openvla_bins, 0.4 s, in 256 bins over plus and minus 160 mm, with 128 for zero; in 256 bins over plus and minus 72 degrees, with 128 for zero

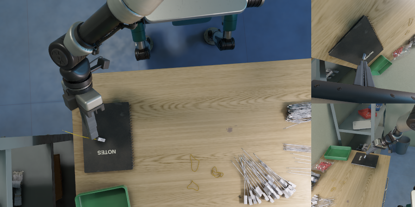R -181 86 852, 5 76 65, 65 47 -60, 0. Camera 918, 0 -8 -100

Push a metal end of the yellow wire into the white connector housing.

138 131 126 126 90 95 8
